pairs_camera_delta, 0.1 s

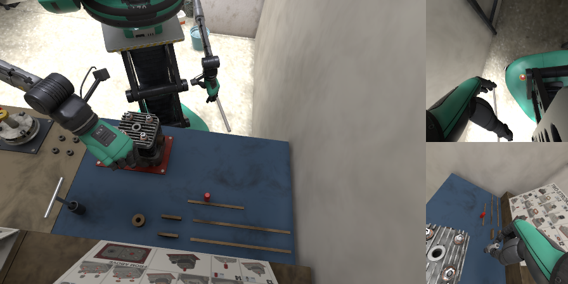R -215 41 583, -7 49 87, 88 45 -18, 0, tips 15 36 124, 16 58 125, 7 45 63, -10 42 56, -22 41 51. L -55 -252 1150, -49 -7 87, -57 -73 -38, 96, tips 15 12 123, 21 -106 124, 4 -106 125, -13 -107 122, -28 -104 102. Base. Camera 1522, 6 -48 -87

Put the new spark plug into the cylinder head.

R: position x=+1 y=-52 z=-8 rotation rx=+1.6 ry=-8.0 rz=-14.4 thumb thumb_x=+2 thumb_y=+12 thumb_z=-4 index index_x=+2 index_y=-11 index_z=-4 middle middle_x=+0 middle_y=+0 middle_z=+1 ring ring_x=+0 ring_y=+0 ring_z=+0 little little_x=+0 little_y=+0 little_z=+1 | L: position x=+0 y=+0 z=+0 | base forward=+0 left=+0 turn_left=+0.0
